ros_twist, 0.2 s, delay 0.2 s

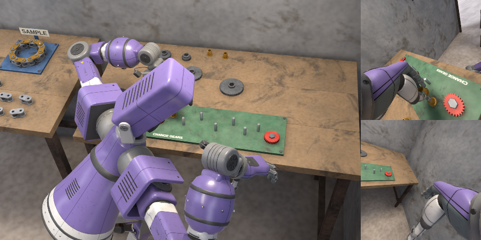R 320 -364 307, 0 0 -100, 100 0 0, 96, tips 15 -12 123, 21 106 124, 4 106 125, -13 107 122. L 358 212 91, 0 0 -100, -44 90 0, 11, tips 15 -34 124, 24 -59 125, 6 -61 125, -10 -43 56. Base. Camera -134 -956 1390, 27 61 -74, 88 -47 -6

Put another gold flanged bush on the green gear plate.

right_twist: {linear: {x: 0.000, y: 0.000, z: 0.000}, angular: {x: 0.00, y: 0.00, z: 0.00}}
right_gripper: {position: 0.096}
right_thumb: {thumb_x: 0.000, thumb_y: 0.000, thumb_z: 0.000}
right_index: {index_x: 0.000, index_y: 0.000, index_z: 0.000}
right_middle: {middle_x: 0.000, middle_y: 0.000, middle_z: 0.000}
right_ring: {ring_x: 0.000, ring_y: 0.000, ring_z: 0.000}
left_twist: {linear: {x: 0.015, y: -0.045, z: -0.021}, angular: {x: -0.01, y: -0.01, z: -0.05}}
left_gripper: {position: 0.000}
left_thumb: {thumb_x: 0.000, thumb_y: 0.000, thumb_z: 0.000}
left_index: {index_x: 0.000, index_y: 0.000, index_z: 0.000}
left_middle: {middle_x: 0.000, middle_y: 0.000, middle_z: 0.000}
left_ring: {ring_x: 0.000, ring_y: 0.000, ring_z: 0.000}
cmd_vel: {linear: {x: 0.000, y: 0.000}, angular: {z: 0.00}}
